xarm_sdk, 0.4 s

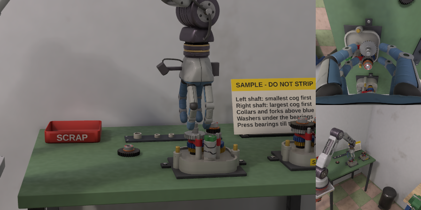R 834 184 112, 0 1 -100, -5 100 1, 48, tips 19 -32 146, 18 32 146, -18 31 146, -18 -31 146. Camera 581 -983 406, 14 97 -21, 99 -14 0
arm.set_servo_cartesian([833.8, 183.8, 112.2, 179.7, 0.0, -177.4])
arm.set_gripper_position(322)
arm.move_thumb(18.8, -32.1, 146.4)
arm.move_index(18.4, 31.6, 146.4)
arm.move_middle(-18.4, 31.5, 146.4)
arm.move_ring(-18.4, -31.2, 146.3)

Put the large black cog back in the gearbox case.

arm.set_servo_cartesian([794.3, 213.8, 140.5, 179.7, 0.0, -177.9])
arm.set_gripper_position(336)
arm.move_thumb(18.8, -32.8, 146.4)
arm.move_index(18.4, 32.6, 146.4)
arm.move_middle(-18.4, 33.9, 146.3)
arm.move_ring(-18.4, -32.8, 146.2)
